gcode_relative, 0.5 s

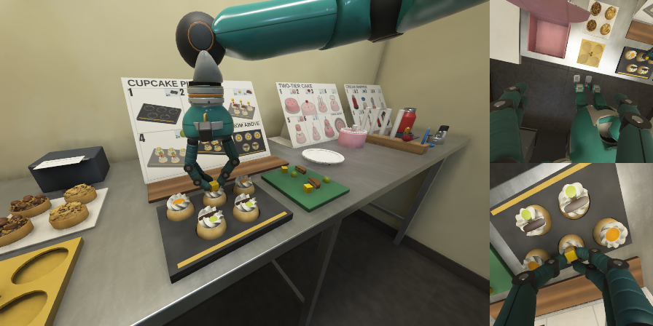R 450 -196 63, -1 0 -100, 47 88 0, 10, tips 0 -15 146, 12 15 147, -12 9 145. L 382 215 412, -1 -1 -100, 0 -100 1, 126, tips 0 75 145, 12 -74 147, -12 -74 147. Base. Head -39 24. Camera 179 -59 233, 71 -58 -41, -63 -77 0

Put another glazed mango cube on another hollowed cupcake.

T1 G91 G1 X0.0 Y0.0 Z0.0 A0.0 B0.0 C0.0 S24.0
T1 M100 (thumb) 0.0 -5.4 0.1
T1 M100 (index) 0.0 4.5 -0.9
T1 M100 (middle) 0.0 7.5 1.0
